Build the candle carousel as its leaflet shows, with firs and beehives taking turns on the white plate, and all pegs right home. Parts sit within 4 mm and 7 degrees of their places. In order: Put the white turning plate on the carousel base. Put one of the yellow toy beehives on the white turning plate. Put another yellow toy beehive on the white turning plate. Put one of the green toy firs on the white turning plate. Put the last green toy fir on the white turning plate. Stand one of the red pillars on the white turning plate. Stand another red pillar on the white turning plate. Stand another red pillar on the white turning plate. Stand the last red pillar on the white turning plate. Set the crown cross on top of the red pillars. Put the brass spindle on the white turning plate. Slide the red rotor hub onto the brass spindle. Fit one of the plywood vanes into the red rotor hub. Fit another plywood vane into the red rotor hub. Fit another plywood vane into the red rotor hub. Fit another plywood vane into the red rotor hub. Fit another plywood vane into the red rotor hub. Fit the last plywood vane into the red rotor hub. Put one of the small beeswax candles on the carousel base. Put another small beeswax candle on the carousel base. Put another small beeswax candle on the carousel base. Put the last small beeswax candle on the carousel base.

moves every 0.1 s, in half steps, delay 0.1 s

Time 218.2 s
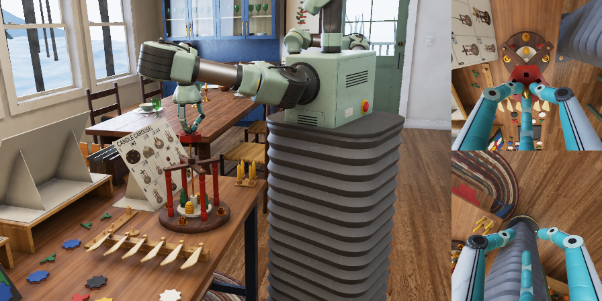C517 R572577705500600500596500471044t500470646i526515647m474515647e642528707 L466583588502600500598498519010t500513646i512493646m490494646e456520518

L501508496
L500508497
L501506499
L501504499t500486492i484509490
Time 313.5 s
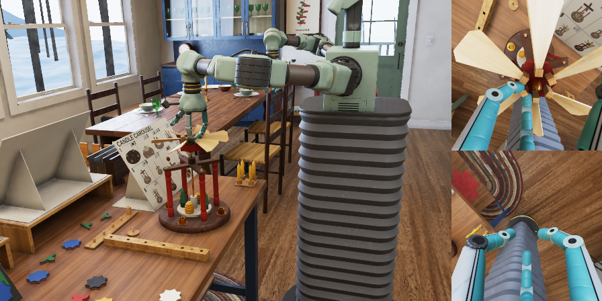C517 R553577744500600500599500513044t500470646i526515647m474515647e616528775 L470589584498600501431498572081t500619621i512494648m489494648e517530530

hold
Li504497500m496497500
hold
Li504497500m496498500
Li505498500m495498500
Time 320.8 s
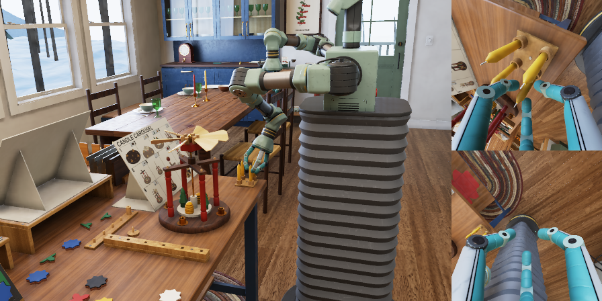C517 R553577744500600500599500513044t500470646i526515647m474515647e615528775 L523647657456586473573552544029t500523646i519489647m480488646e514551631

Li496502500m504502501
Li495503499m504502500
Li495503499m504503500
Li496502499m505503499
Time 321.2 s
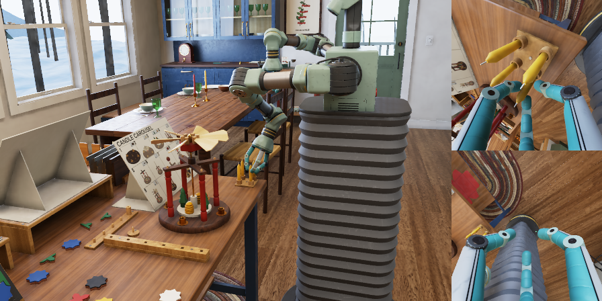C517 R553577744500600500599500513044t500470646i526515647m474515647e615528775 L523647657456586473573552544022t500523646i514492648m485491648e514551631

Li494503499m505503499
Li494503498m506503498
Li493502497m507503497
Li491502496m508503496
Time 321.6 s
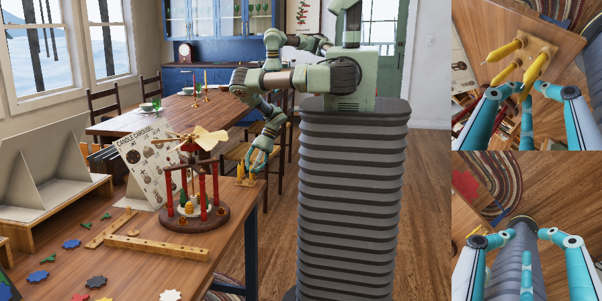C517 R553577744500600500599500513044t500470646i526515647m474515647e615528775 L523646657456586473573552544019t500523646i512494648m486493648e514551631

Lm509502496
Li490501496m510501496
hold
L503492497
L503482497
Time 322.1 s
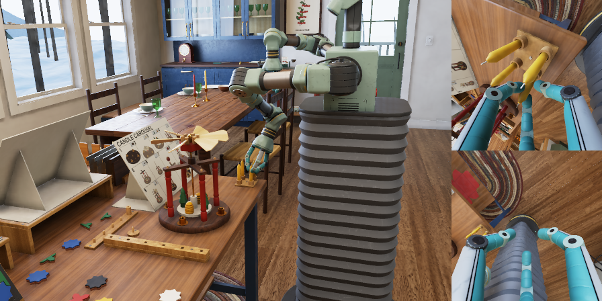C517 R553577744500600500599500513044t500470646i526515647m474515647e615528775 L523647657456586473573552544018t500523646i512494647m487493648e514551631

L503470497
L500458497
L502446490500496500500
L505438476500492500500e486460480
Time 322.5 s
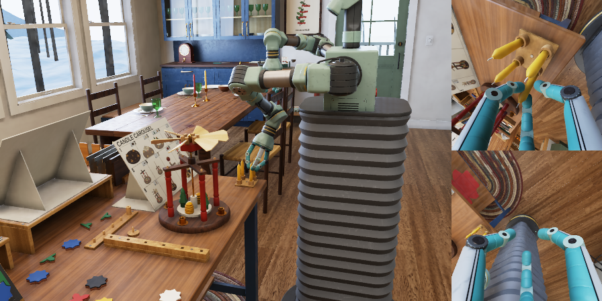C517 R553577744500600500599500513044t500470646i526515647m474515647e615528775 L523643657456586474573551544018t500523646i512494647m487493648e514548631

L511440448500476500500
L516454415500452500500
L519466387500430500500
L522474367500418500500
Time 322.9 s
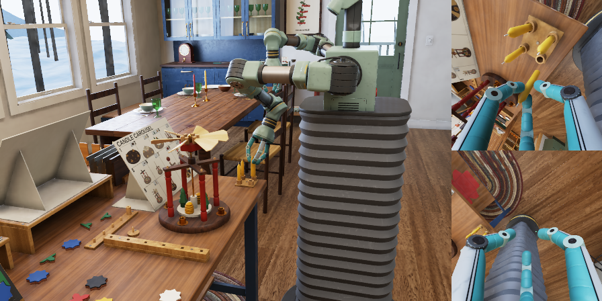C517 R553577744500600500599500513044t500470646i526515647m474515647e615528775 L524634651459586469568551552018t500523646i512494647m487493648e511542626

L524476358500414500500
L525478353500414500500
L527478352499414499500e463530344
L527478352499414499500e472530327
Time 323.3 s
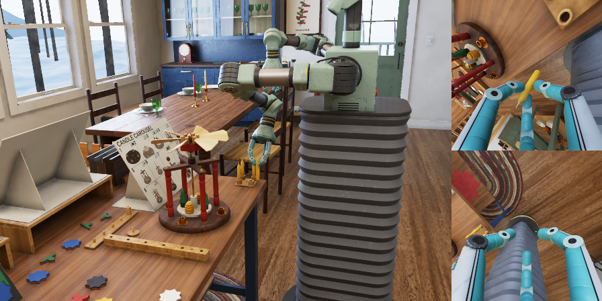C517 R553577744500600500599500513044t500470646i526515647m474515647e615528775 L528630629477586455538551577018t500523646i512494647m487493648e504544608

L525476351500414500500e485524312
L525476351500414500500
L524476349500412500500
L523476350500412500500
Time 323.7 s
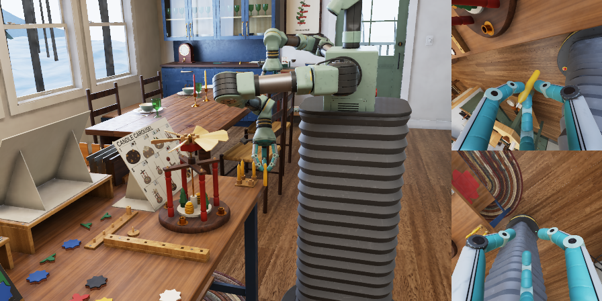C517 R553577744500600500599500513044t500470646i526515647m474515647e616529775 L532627605501586449498551586018t500523646i512494647m487493648e500549579

L516476349500410500500
L507476349500406500500
L492474350500400500500
L476472354500398500500
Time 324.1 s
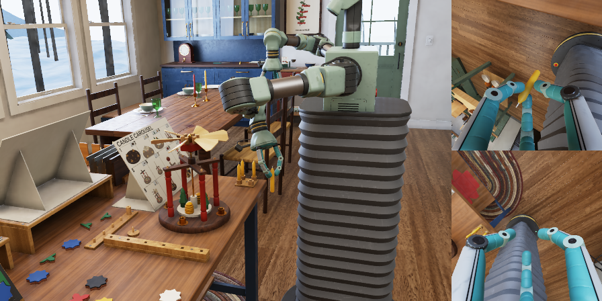C517 R553577744500600500599500513044t500470646i526515647m474515647e616529775 L535623582525586456457550575018t500523646i512494647m487493648e509548543

L457472363501396501500
L442472373501396501500
L424472387501396501500
L410470398500396500500
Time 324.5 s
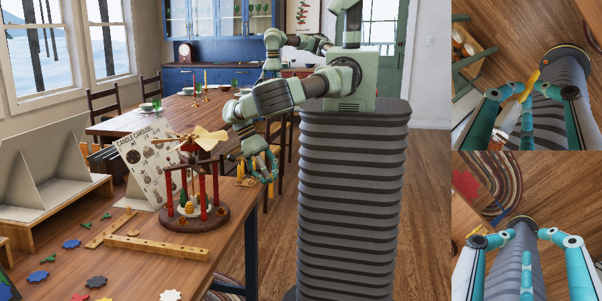C517 R553577744500600500599500513044t500470646i526515647m474515647e616529775 L530619560544587478423550540018t500523646i512494647m487493648e532545513

L396470409500396500500
L384470417500398500500
L376472425499398501500
L370472434499402501500
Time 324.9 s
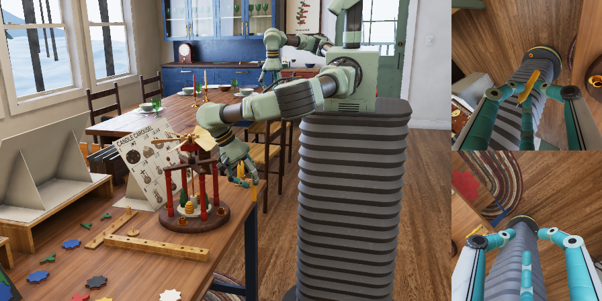C517 R553577744500600500599500513044t500470646i526515647m474515647e615529775 L514615546550587506414550491018t500523646i512494647m487493648e542545505

L368472438499402501500
L367472442500404503500e451498533
L368474444500402503500e448498539
L369474448499400501500
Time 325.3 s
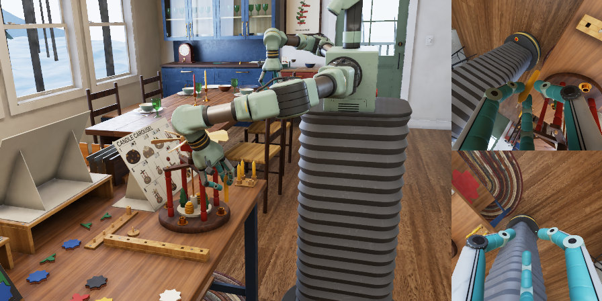C517 R553577744500600500599500513044t500470646i526515647m474515647e615529775 L492611536539587531432550447018t500523646i512494647m487493648e538545508

L379480455499398501500
L395488468499398501500
L408508494499410501500
L416528525499434501500
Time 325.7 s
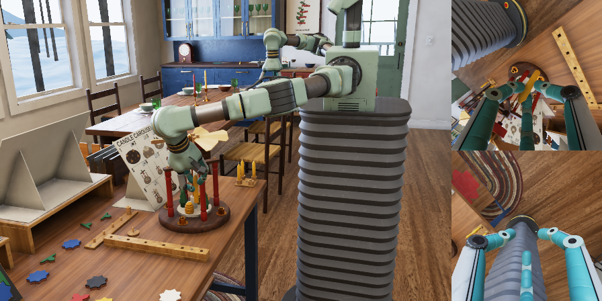C517 R553577744500600500599500513044t500470646i526515647m474515647e615528775 L471608529517587547470550418018t500523646i512494647m487493648e531545514

L430552559499460501500
L452572588
L475584604
L492586610
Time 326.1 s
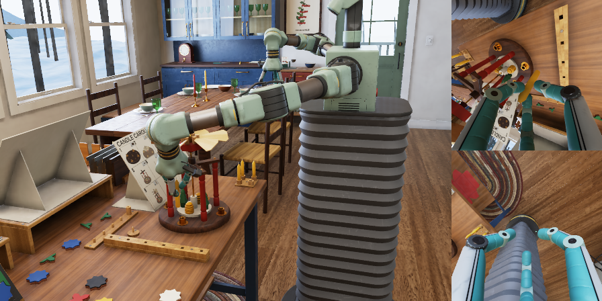C517 R553577744500600500599500513044t500470646i526515647m474515647e616528775 L459615536502587549495549413018t500523646i512494647m487493648e526550519

L502578603
L505566589
L506552572
L503540555
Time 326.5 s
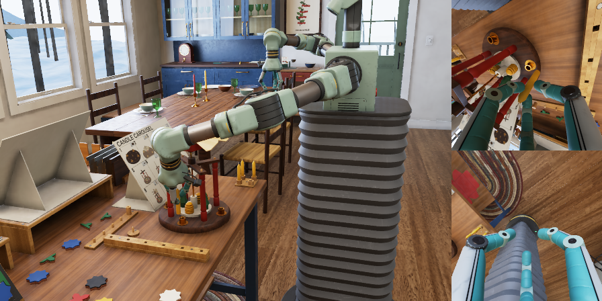C517 R553577744500600500599500513044t500470646i526515647m474515647e616528775 L458629552502587549496549413018t500523646i512494647m487493648e524556521

L504528538
hold
hold
hold
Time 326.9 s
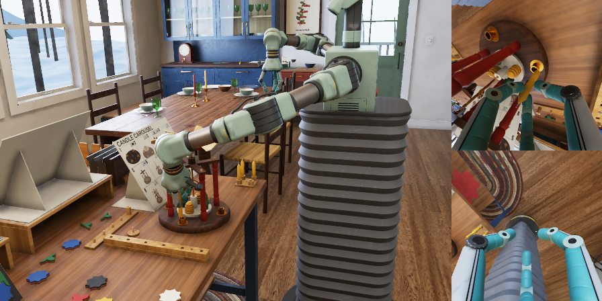C517 R553577744500600500599500513044t500470646i526515647m474515647e616528775 L458635560502587549496549413018t500523646i512494647m487493648e523559523

hold
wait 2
L503496503
hold
hold
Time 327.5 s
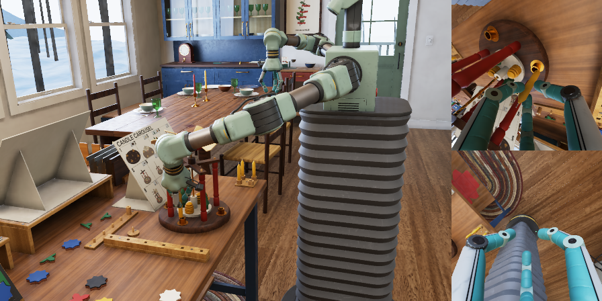C517 R553577744500600500599500513044t500470646i526515647m474515647e616528775 L458635560502587549496549413018t500523646i512494647m487493648e523559523

hold
L504496501
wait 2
L505498509
L508498517
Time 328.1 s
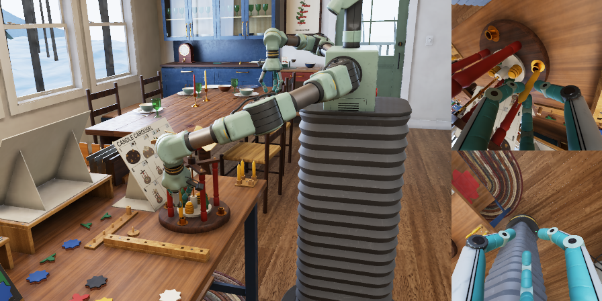C517 R553577744500600500599500513044t500470646i526515647m474515647e616528775 L458635560502587549496549413018t500523646i512494647m487493648e523559523

L508498517
hold
hold
L504496501
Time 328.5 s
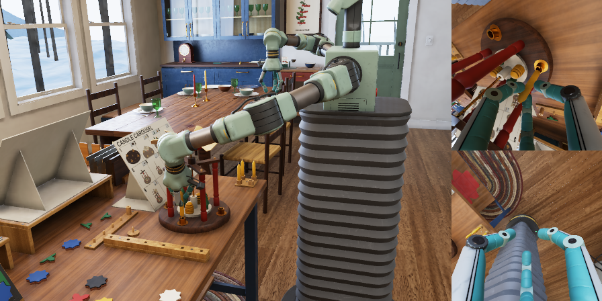C517 R553577744500600500599500513044t500470646i526515647m474515647e616528775 L459635563502587549496549413018t500523646i512494647m487493648e524559523

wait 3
L503498500
L503502500
L504506499
L503508500
L503510500
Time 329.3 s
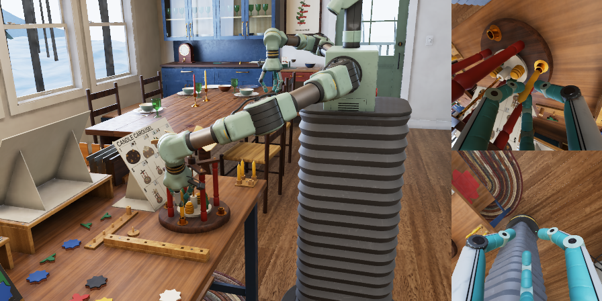C517 R553577744500600500599500513044t500470646i526515647m474515647e616528775 L459635563502587549496549413018t500523646i512494647m487493648e524559523

L503508500
L503506500
L503504500
L503504500
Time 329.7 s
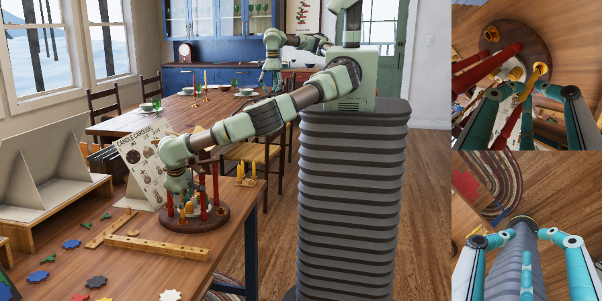C517 R553577744500600500599500513044t500470646i526515647m474515647e616528775 L459637563502587549496549413018t500523646i512494647m487493648e524560523

L504506499
L503506497
L503508497
L501508499
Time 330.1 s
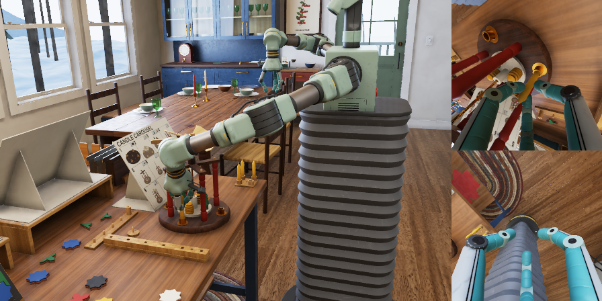C517 R553577744500600500599500513044t500470646i526515647m474515647e616528775 L459639562502587549496549413018t500523646i512494647m487493648e524561523

L503510500
L503510500
L504510501
L504508501
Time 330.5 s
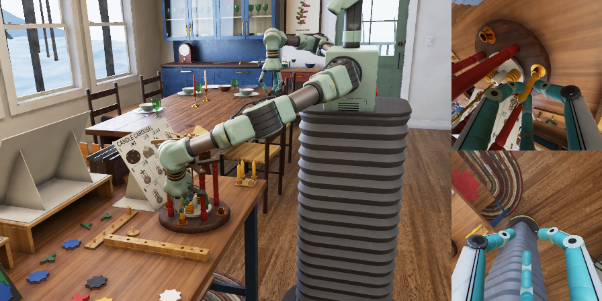C517 R553577744500600500599500513044t500470646i526515647m474515647e616528775 L459640562502587549496549413018t500523646i512494647m487493648e523562524

hold
hold
hold
Li495501498m505501498
Li499500500m501500500
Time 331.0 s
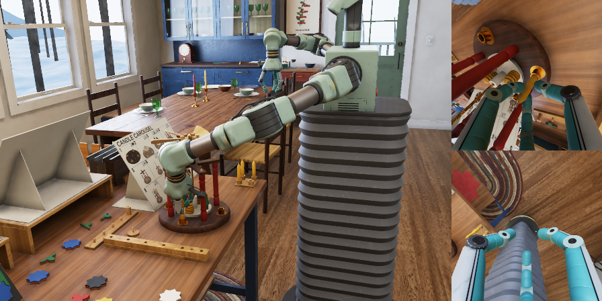C517 R553577744500600500599500513044t500470646i526515647m474515647e616528775 L459642562502587549496549413018t500523646i512494647m487493648e523563524

Lt500502500i501499500m499499500
L501496499t500503500i502498500m498499500
L503488494t500505500i503498499m497498499
L503476489t500503500i503498500m497498500
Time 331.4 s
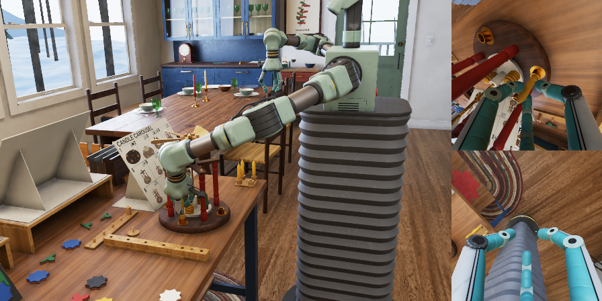C517 R553577744500600500599500513044t500470646i526515647m474515647e616528775 L459642562502587549496549413021t500524647i513493648m485492648e523563524

L502462482t500499500i504498500m496498500
L502452476t500496500i506496500m495497500
L502436468m497498499
L504420458i503498499
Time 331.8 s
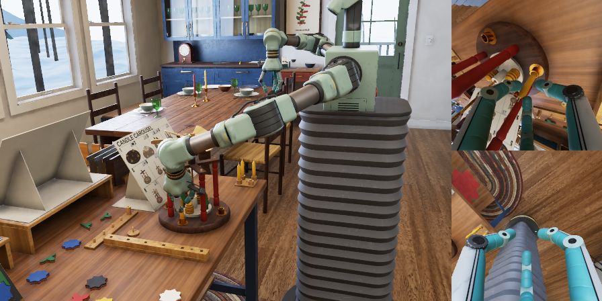C517 R553577744500600500599500513044t500470646i526515647m474515647e616528775 L459638560502587549496549413028t500525647i517491647m481490648e524560523

L504400446
L507384438
L517372439
L531368445
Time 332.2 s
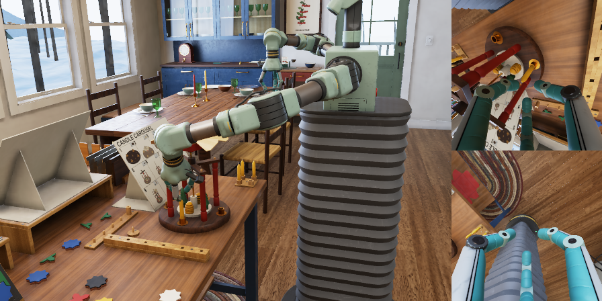C517 R553577744500600500599500513044t500470646i526515647m474515647e616528775 L459624552501587549496549413030t500523647i520489646m480489647e527553518

L553372460492500500500
L575378475480500500500
L596390493467500501500
L610402511462500501500
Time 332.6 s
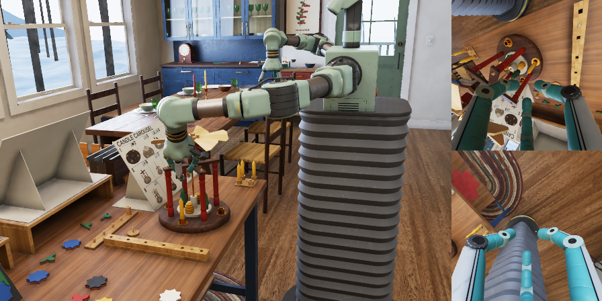C517 R553577744500600500599500513044t500470646i526515647m474515647e616528775 L465603544501589545496545411031t500523647i520489646m480489647e535545510

L620414523459500501500
L624422531459500501500
L622428532460500499500
L615434530463500499500
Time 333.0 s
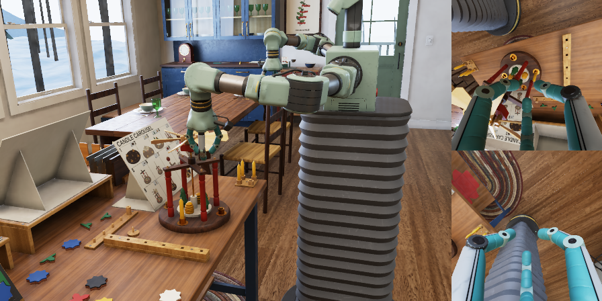C517 R553577744500600500599500513044t500470646i526515647m474515647e615528775 L483589546500597525496525403031t500523647i520489646m480489647e547541502

L603442526469500499500
L589450523475500500500
L570462518482500498500
L552472514486500497500
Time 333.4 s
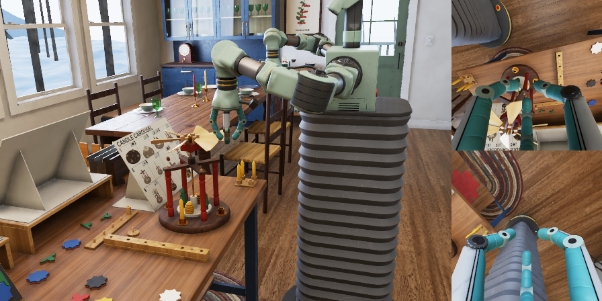C517 R553577744500600500599500513044t500470646i526515647m474515647e615528775 L500579549499600507496507400031t500523646i520489646m480489647e551539500

L531482509
L517490506496500499500
hold
hold
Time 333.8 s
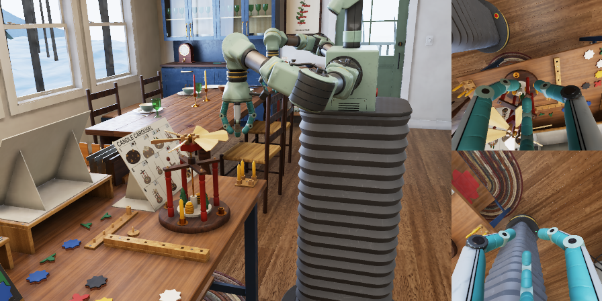C517 R553577744500600500599500513044t500470646i526515647m474515647e615528775 L506576551500600500496500400031t500523647i520489646m480489647e551539500

hold
B500501501
B498506509
L501498499 B494515523
B489526540
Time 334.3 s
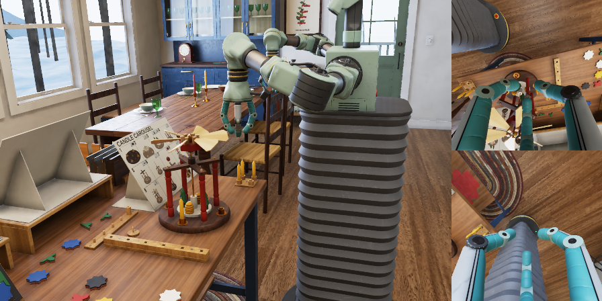C517 R552577743500600500599500514044t500470646i526515647m474515647e614528774 L507576550500600500497500400031t500523647i520489646m480489647e552538499

B484536555
B481544566
B479549572
B478549574
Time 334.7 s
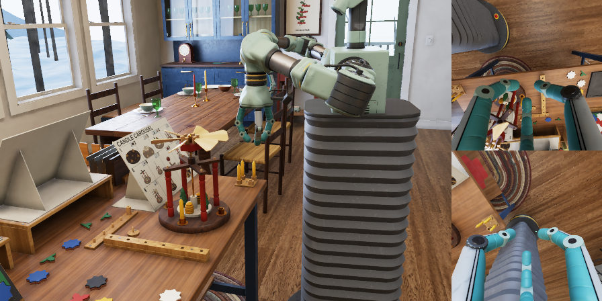C517 R538577718500600500596500527044t500470646i526515647m474515647e595528758 L521576521500600500511500401031t500523647i520489646m480489647e574539476

B479547571
B481541563
B485534552
B490523537
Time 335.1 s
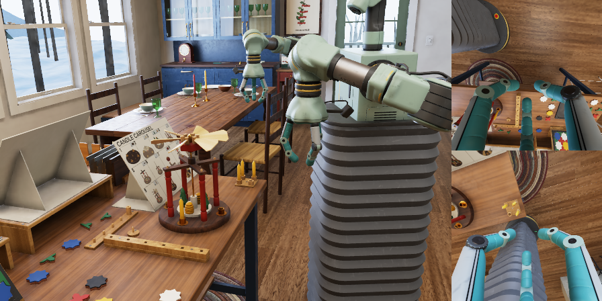C517 R526576678500600500589499546044t500470646i526515647m474515647e574528730 L548576481500600501530501405031t500523647i520489646m480489647e607539450

B495512519
hold
hold
hold
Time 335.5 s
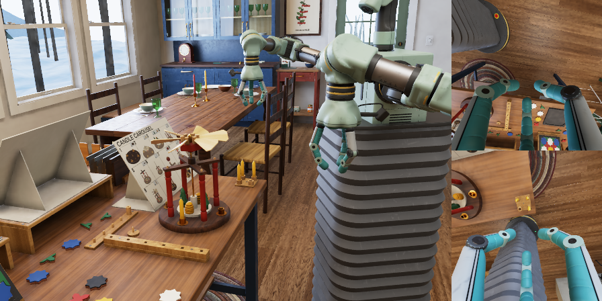C517 R524576666500600500585500552044t500470646i526515647m474515647e568529720 L559576471500600501537501407031t500523647i520489646m480489647e619538443

hold
hold
hold
hold
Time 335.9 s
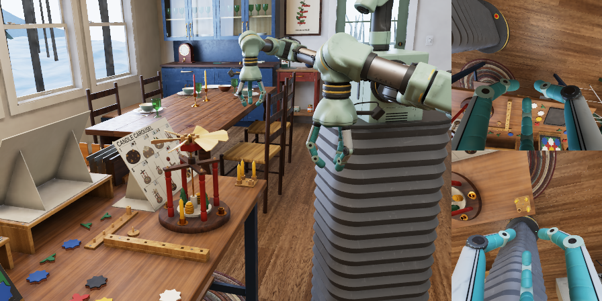C517 R523577667500600500586500552044t500470646i526515647m474515647e568528720 L558576472500600500537500407031t500523647i520489646m480489647e620539443

hold
hold
hold
hold
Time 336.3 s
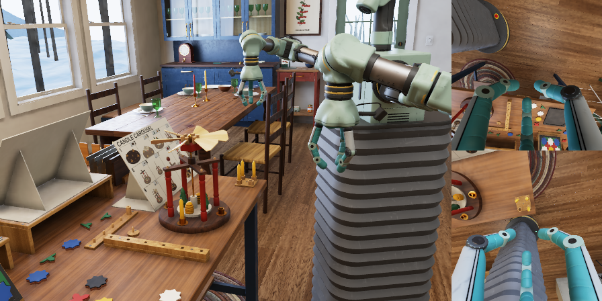C517 R523577667500600500586500552044t500470646i526515647m474515647e568528720 L559576471500600500537500407031t500523647i520489646m480489647e620539443

hold
R499512501503512497500t500501500i498499500m502499500
R492530500504524493500t500504500i495497500m505497500
R482556504506544486500
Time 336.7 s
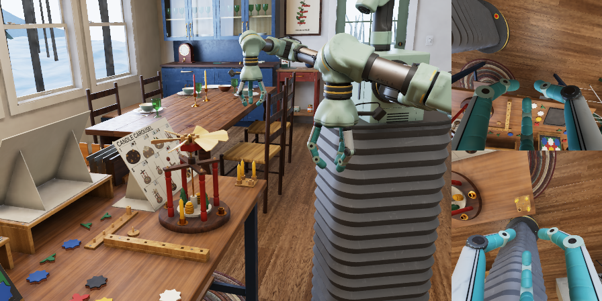C517 R523577667501600500586500551043t500470646i526515647m474515647e568528720 L559576471500600500536500407031t500523647i520489646m480489647e620539443

R473576504506560480500t500504501i496498500m505498500
R467594506508574476500t500501500i498499499m502499499
R465604506505582473500t500505498i493496497m507496497
R464610509503586472500t500503499i497498499m503498499
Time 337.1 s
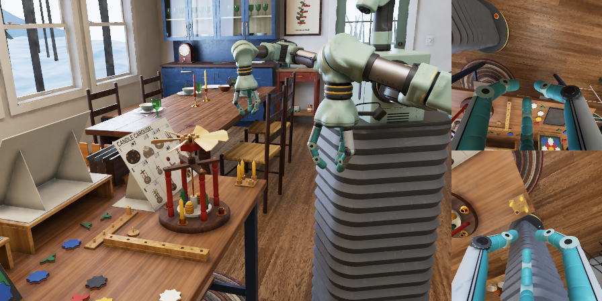C517 R519588667511599502596489524033t500475647i521512647m479512647e562532717 L559576471500600500537500407031t500523647i520489646m480489647e620539443

R464612509499588470500t500506499i493496498m506496498
R464614509495588472500t500508497i491495496m509495496
R463614511491588473500t500498501i503502501m497502501
R464614512489588474500
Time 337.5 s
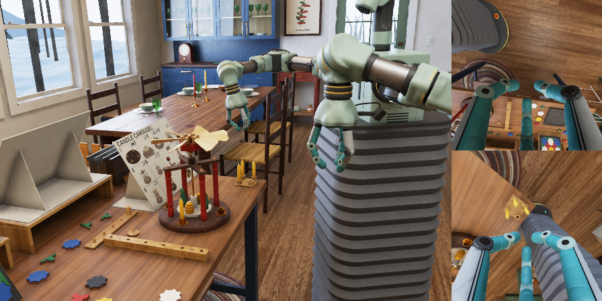C517 R514606668527596493593473477018t500481645i514508644m486508644e555542713 L559576471500600500537500407031t500523647i520489646m480489647e620539443

R466612513485586476500
R470604512482584478500t500498501
R476594509482578481500
R483578505485562487500
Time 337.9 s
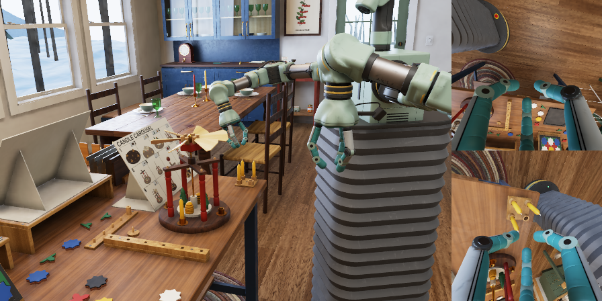C517 R508624669532590471568457440029t500477646i519511646m481511646e554554711 L559576471500600500537500407031t500523647i520489646m480489647e620539443

R490566498490542493500
R499552493494522497500
R504542487497510500500
R506526489
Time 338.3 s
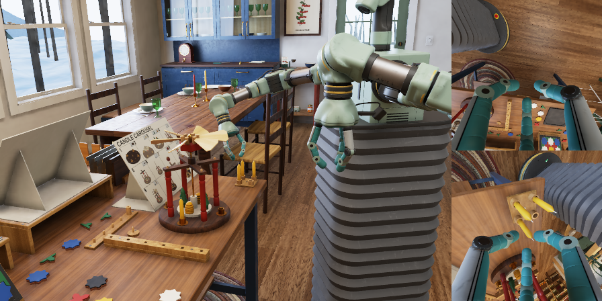C517 R505636669528586457545449427029t500477647i519511646m481511646e555563710 L559576472500600500537500407031t500523647i520489646m480489647e620539443

R504512493
hold
hold
hold
